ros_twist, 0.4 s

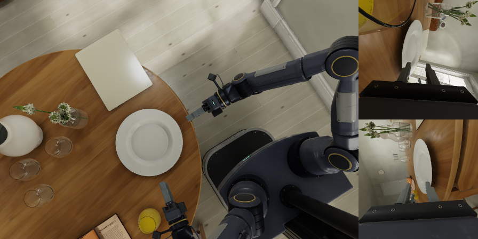R 436 179 841, 2 96 -29, 2 -29 -96, 37. L 271 395 843, 95 -13 -29, 30 0 95, 37. Camera 366 258 1774, 9 -4 -100, -52 -85 -1

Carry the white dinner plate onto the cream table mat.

right_twist: {linear: {x: -0.001, y: 0.045, z: -0.038}, angular: {x: 0.03, y: 0.03, z: -0.03}}
right_gripper: {position: 0.037}
left_twist: {linear: {x: 0.010, y: -0.005, z: -0.040}, angular: {x: 0.05, y: -0.02, z: -0.02}}
left_gripper: {position: 0.037}
